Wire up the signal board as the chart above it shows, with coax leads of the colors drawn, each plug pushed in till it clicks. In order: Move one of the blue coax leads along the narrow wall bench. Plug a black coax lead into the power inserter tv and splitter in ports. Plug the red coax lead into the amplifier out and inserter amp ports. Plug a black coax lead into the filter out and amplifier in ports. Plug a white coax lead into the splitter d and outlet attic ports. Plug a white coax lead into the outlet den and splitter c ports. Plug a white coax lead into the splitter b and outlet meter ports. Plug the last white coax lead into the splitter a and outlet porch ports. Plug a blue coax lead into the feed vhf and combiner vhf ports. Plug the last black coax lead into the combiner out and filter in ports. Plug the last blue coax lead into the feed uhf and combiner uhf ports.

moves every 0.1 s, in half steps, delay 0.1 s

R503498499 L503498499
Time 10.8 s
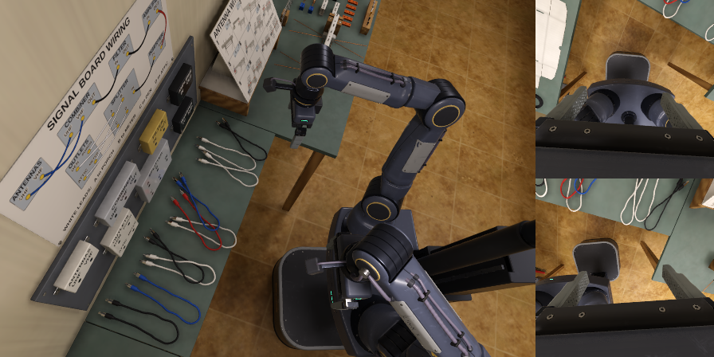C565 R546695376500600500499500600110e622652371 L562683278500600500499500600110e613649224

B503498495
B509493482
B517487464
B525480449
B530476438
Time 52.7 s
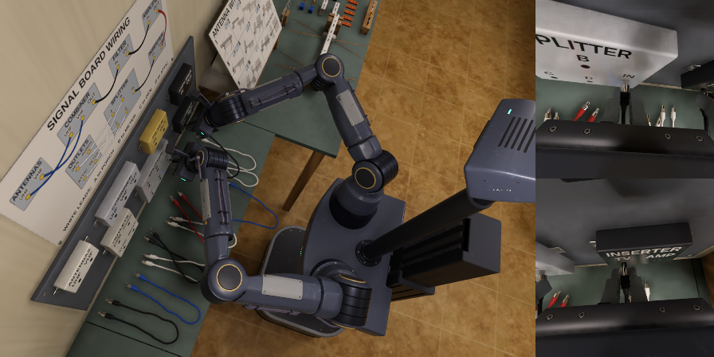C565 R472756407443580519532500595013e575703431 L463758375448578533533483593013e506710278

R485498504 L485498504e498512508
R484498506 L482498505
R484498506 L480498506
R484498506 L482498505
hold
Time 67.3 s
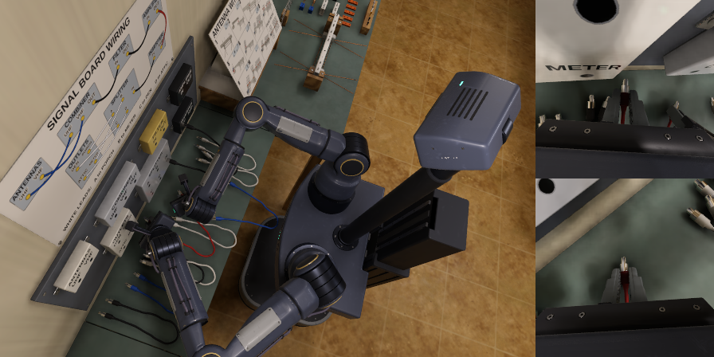C565 R469791360468582548583500556012e520715397 L447781332464578552549469581013e501725232

R511442501498498504500 L511450501497500501500
R519430502496496505500 L521432499497498501500e508460497
R528422502495494506500 L532416502496498503500e513450495
R538418505493492510500 L541408502496498503500e519436498
R547416509492492512500 L552402507496496503500e521430501
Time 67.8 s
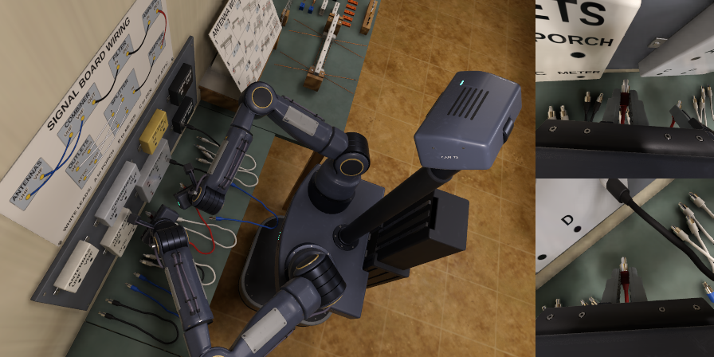C565 R473774360462582544580505560012e524705402 L451764332462578550549471582013e503715231

R549420514492490512500 L557406512496496503500e521432508
R550426522489488513500 L558408522494496504500e517430515
R550432531487486514500 L559410529494496504500e515428529
R545440544485484517500e581464586 L557416543493494505500e509430542
R541448558484482519500e599474599 L554420555493494505500e500432560
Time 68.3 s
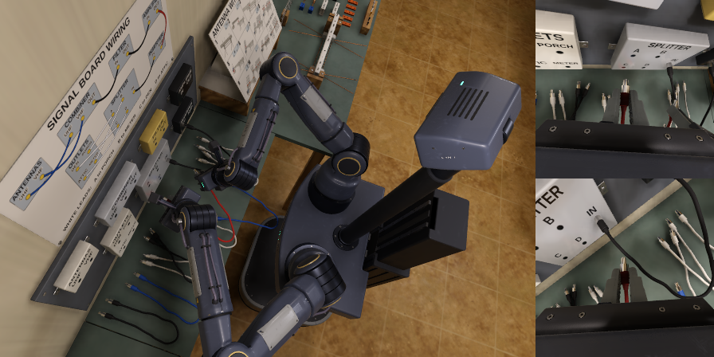C565 R485754365448580530572521567012e538691417 L466740337458579545546476585013e509696234

R531462573482482520500e616488605 L545430568491494505500e491440578
R520476583480480519500e633504606 L532442580491492505500e483450594
R509488587478480518500e638524600 L526454593492492507500e477462609
R500496582479482516500e624542584 L519464598492494507500e473476616
R492502576480482515500e609556568 L517472604493494505500e474486623
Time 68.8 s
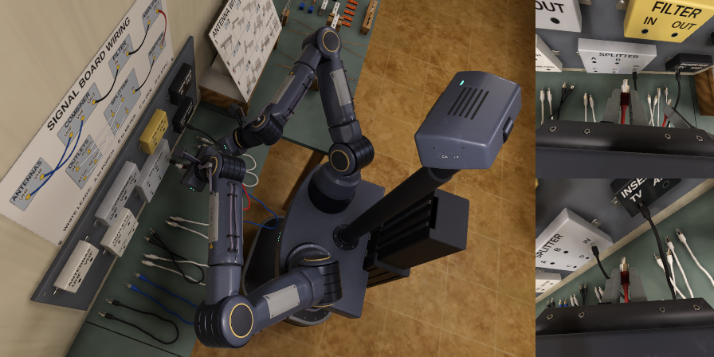C565 R490747387431572503552547572012e576692448 L475723360450580535541486590013e505680262

R487508569482484514500 L513480606494494504500e479496626
R485512564482486514500 L513486606496494505500e488502627
R485514559483486512500 L513490606496496505500e497508625
R485514555484486510500 L515492607496496505500e506512625
R486514549484488510500 L515492603496496505500e516514623
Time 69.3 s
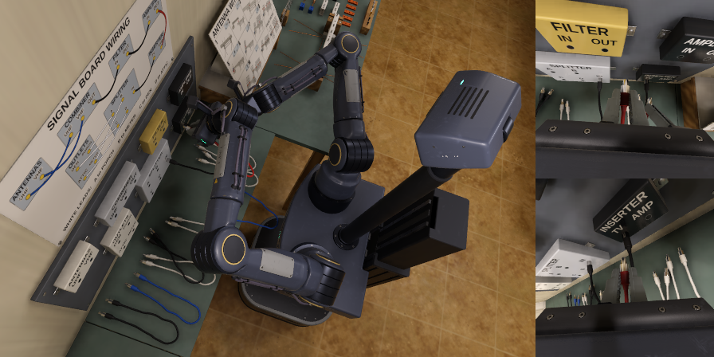C565 R487750403424564484537562569012e593704457 L478720386447580528537492593013e502680289

R488516543485488508500 L516494601496496505500e525518619
R489518541485488508500 L518496600496498505500e535522617
R492514536488488507500 L519496589496498505500e540522606
R496512527488490507500 L517496575496498503500
R498508519491492505500 L513496555498498504500
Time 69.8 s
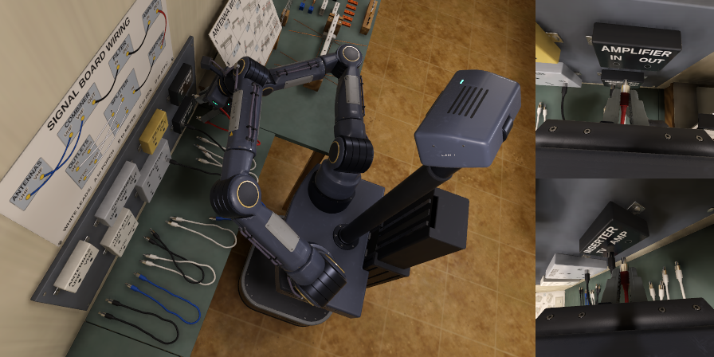C565 R483755415423554466524574563012e602725462 L483719415444580521534499594013e512686325

R497506510494494504500 L507498532499498502500
R497502501496496503500 L503498512499498502500
L501498503
R501498498
L502498496
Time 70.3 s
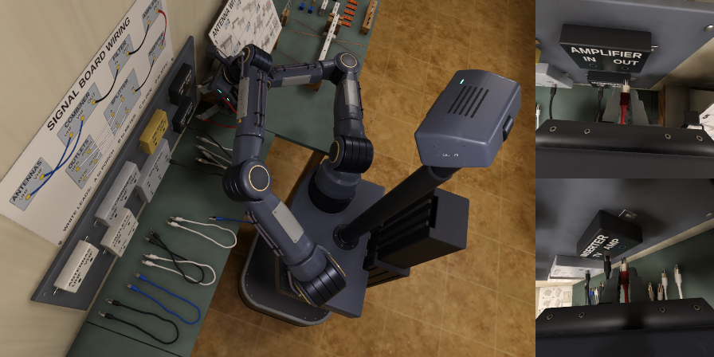C565 R483756417423551462521577561012e603731462 L484719420442579519532501595013e516687331

hold
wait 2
R500498496 L499496493
R501498494
hold
hold
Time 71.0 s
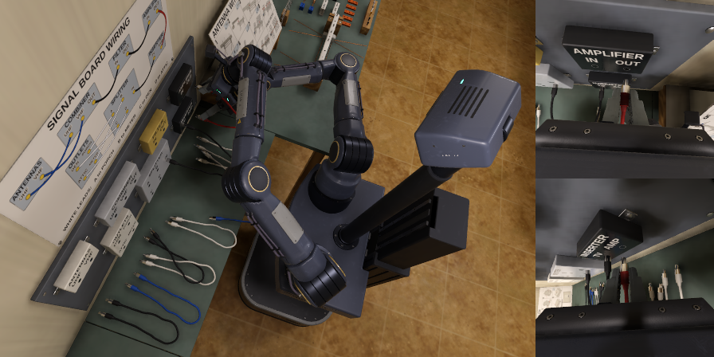C565 R483756416423551462521577561012e602731462 L483719419442579519532500595013e516687330

R501498498
hold
hold
hold
R498498499 L499498497502500501500
R493498501 L494498499503500504500
